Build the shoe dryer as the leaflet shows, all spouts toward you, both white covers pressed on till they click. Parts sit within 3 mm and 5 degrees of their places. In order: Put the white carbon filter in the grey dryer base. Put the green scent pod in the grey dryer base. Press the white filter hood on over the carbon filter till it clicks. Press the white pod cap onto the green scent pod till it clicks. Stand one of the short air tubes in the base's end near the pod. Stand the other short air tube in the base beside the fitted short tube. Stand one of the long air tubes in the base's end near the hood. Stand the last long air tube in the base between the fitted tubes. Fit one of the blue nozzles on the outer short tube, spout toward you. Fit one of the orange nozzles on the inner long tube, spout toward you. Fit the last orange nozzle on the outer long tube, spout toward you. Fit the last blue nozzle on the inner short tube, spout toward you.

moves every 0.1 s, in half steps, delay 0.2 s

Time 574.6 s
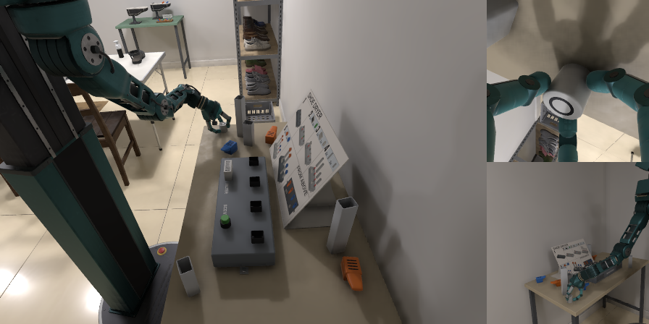C539 R466666524533589531409523534037t500474652i523513653m476514652e419601450

R500490500t500535478i460477467e500490500
R500476500e500474500
R500460500i462478469m543475465e500464498
R500450498e498464496
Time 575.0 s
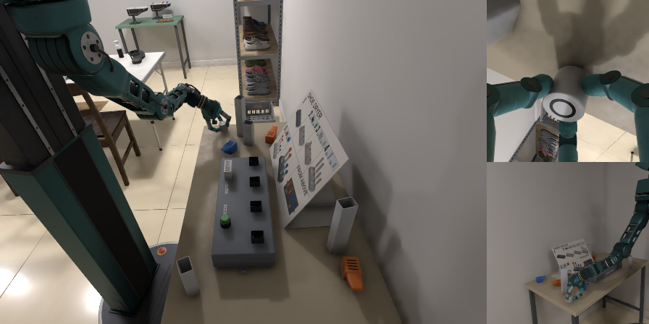C539 R466664524533589531409523534032t500477651i520511651m477514651e419599450

R498450498e498462496
R498456500e500458500
R500458500e500458500
R500466500e500458502
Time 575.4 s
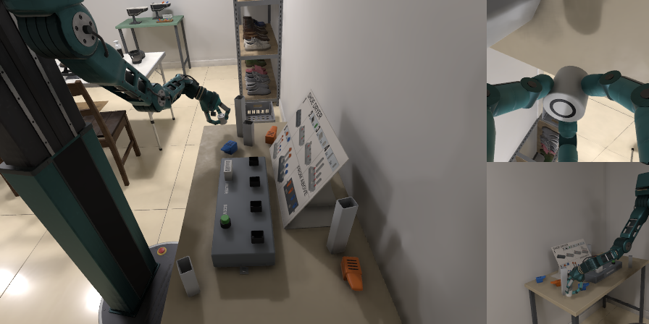C539 R466653524533589531409523534032t500477651i520511651m477514651e419590449

R500480500e502462504
hold
hold
Ri462479469m543474464
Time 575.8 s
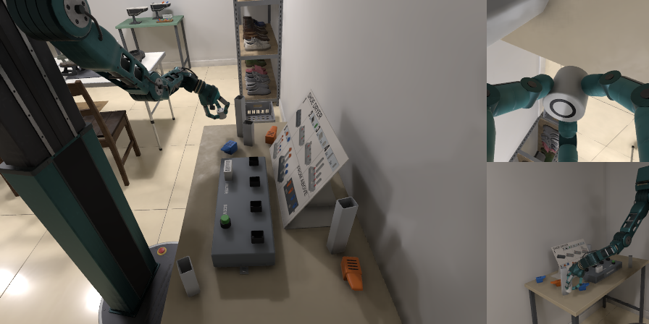C539 R466648524533589531409523534032t500477651i520511651m477514651e419583450

hold
Ri462479469m543474464
R500484500i462479469m543474464
R498458500500498500500i462480469m543474464
R497444484i462480469m542474464
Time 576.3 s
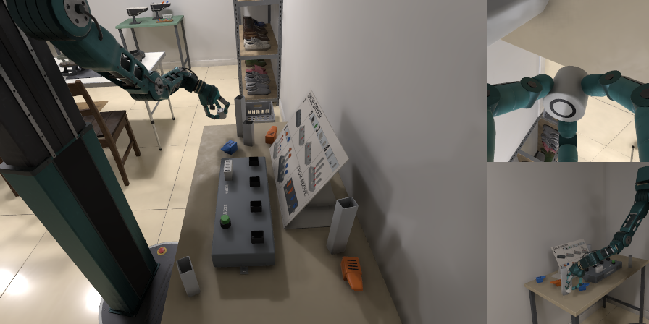C539 R466648524533589531409523534032t500477651i520511651m477514651e419584450

R496446450502502500500t499533480i462480470m542474464
R499464420504506500500i462480470m542474464
R502488398506508498500i462480470m542473464
R504502390506512498500i462480470m542473464
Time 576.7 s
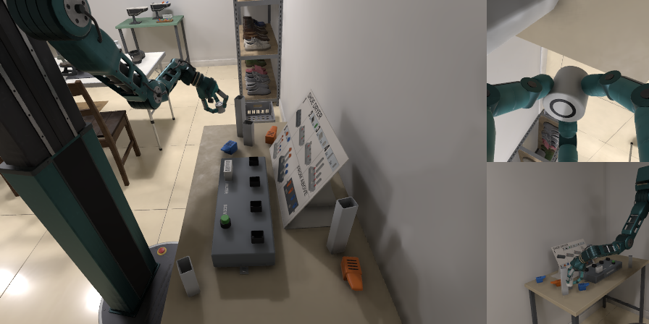C539 R465637517534589532409522535032t500477651i520511651m477513651e417593438

R508504388504516498500t499533480i462480470m542473464
R512500390502518500500t499533480i462480470m542473464
R514498390502520500500t499533480i462480470m542473464
R516496393502522500500t499533480i462480470m542473464
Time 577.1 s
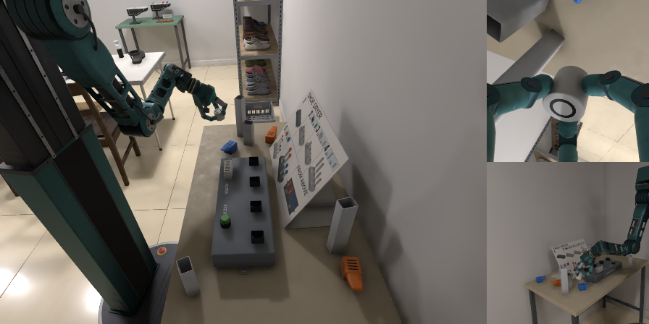C539 R467637493537587532413521544032t500477651i520511651m477513651e414602418

R518496393500524502500t499533479i462480470m542473463
R518494391498526502500t499533479i462480470m542473463
R516494393498526502500t499533479i462481470m542473463
R514494394498526502500t499533480i462481471m543473463
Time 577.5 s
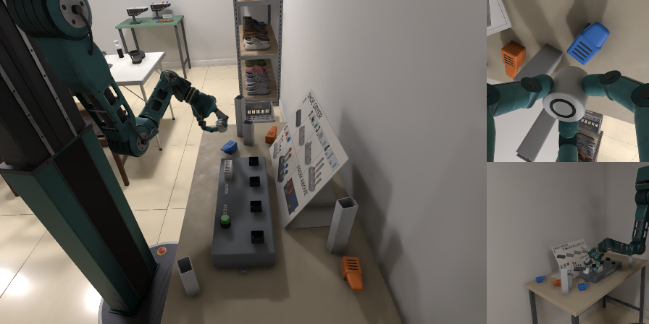C539 R471636469541587526421520559032t500477651i520511651m477513651e411606403

R510496392498526502500t499533480i462481471m543473463
R508498392498528504500t499533480i462481471m542473463
R506498390498528504500t499533480i462481471m542473463
R504498392496528506500t499533480i462481471m542473463
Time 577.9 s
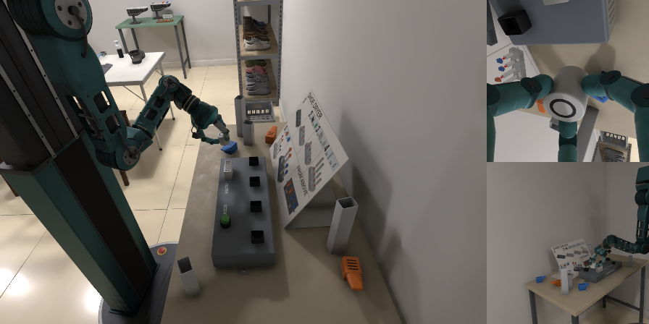C539 R473634445544588517434519573032t500477651i520511651m477513651e407606391

R504500394496530506500t499533480i462481471m543472463
R504500394496532508500t499533479i462481471m543472462
R504502392496534510500t499533480i462481472m542472463
R504502392496536510500t499533480i462481472m542473463
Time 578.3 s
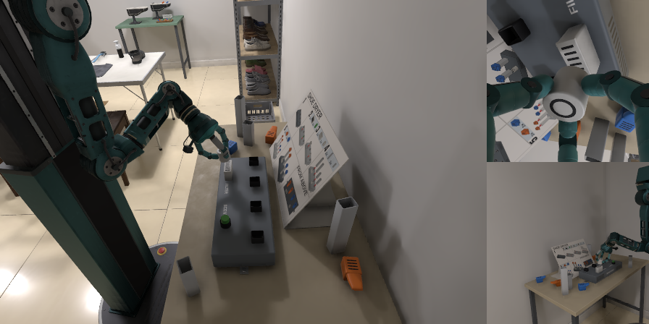C539 R474634421542591506451517585032t500477651i520511651m477513651e400606384

R506500392498538512500t499533480i462481472m542472463
R508500392498540512500t499533480i462482471m542472462
R510500392498540512500t499533480i463482471m542472462
R512504400500536510500t499533480i463482472m542472463
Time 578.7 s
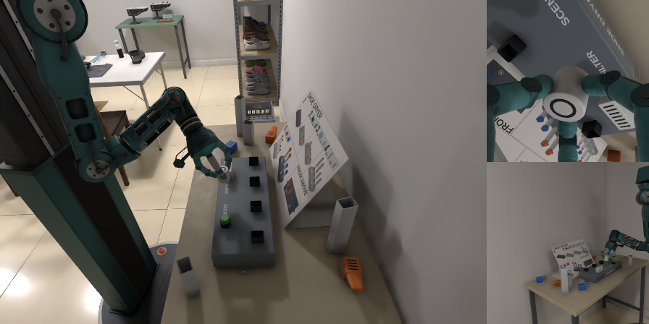C539 R475635396534594494475515596032t500477651i520511651m477513651e397605387

R511512414500530508500t499533480i463482472m542472463
R508522436500522506500t499533480i463482472m542472463
R505530464500512502500t499533480i463482472m542472462
R503526486498506500500t499533480i463482472m542472462
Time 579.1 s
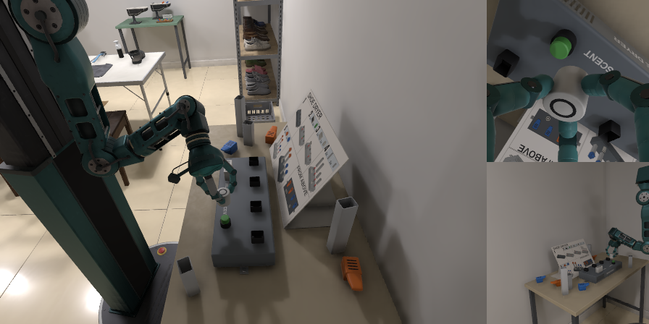C539 R477637376524596488498513599032t500477651i520511651m477513651e401606392

R500512498498502500500t499533480i463482472m542472462
Rt499533480i463482472m542472463
R502500500t499533480i463482473m542472463
Rt499533480i463482472m542472462
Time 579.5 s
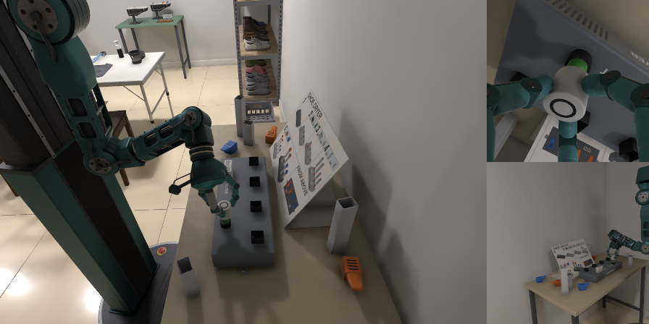C539 R477641373523596487502513599032t500477651i520511651m477513651e401606392

R500502500t499533480i463483473m542472462
R498506500500500498500t499533480i463483473m542472462
R496510500498500496500t499533480i463483473m542472463
R496512498498500496500t499533480i463483473m542472462
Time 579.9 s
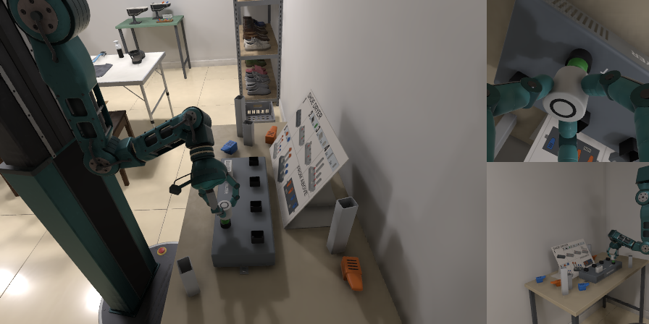C539 R477641372523596486502513599032t500477651i520511651m477513651e400606392

R498512498t499533480i463483473m542472462
R500510500t499533480i463483473m542472462
R502510500t499533480i463483473m542472462
R502512500t499533480i464483473m542472462
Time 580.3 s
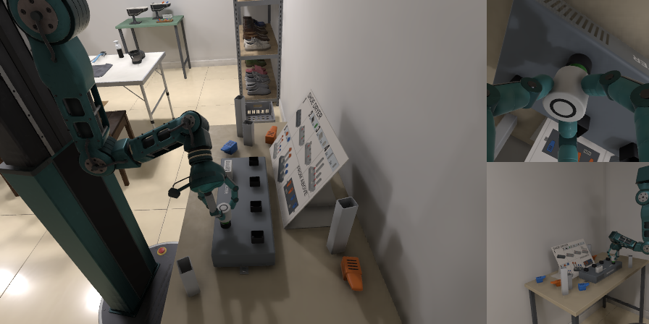C539 R477644372525596486502514599032t500477651i520511651m477513651e398606391

R500512500t499533480i464483473m542472462
R498510500t499533480i464483474m542472462
R500510500t499533480i464483474m542472462
R500512500t499533480i464484474m542472462
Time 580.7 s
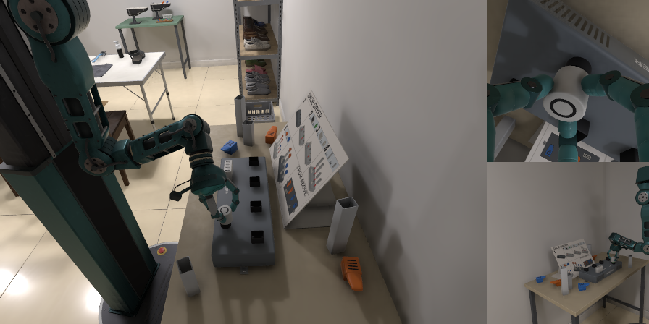C539 R477646372525596486502514599032t500477651i520511651m477513651e398606391

R500512500t499533480i464484474m542472462
R500516500t499533480i464484474m542472462
R500520500t499533480i464484475m542472462
R500524500t500534479i462478468m542475466
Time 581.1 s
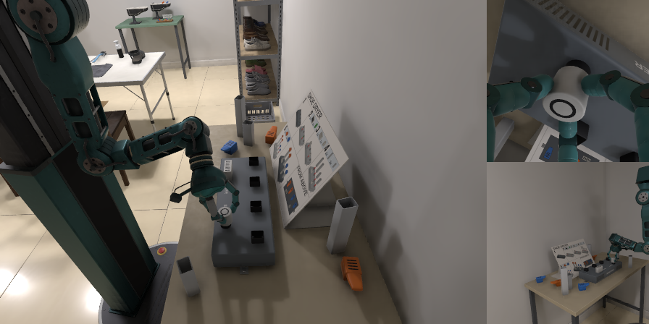C539 R477647372526595486502514599032t500477651i519511650m477514651e398606391

R500528500
R500532500
R504530498i464479471
R504532498
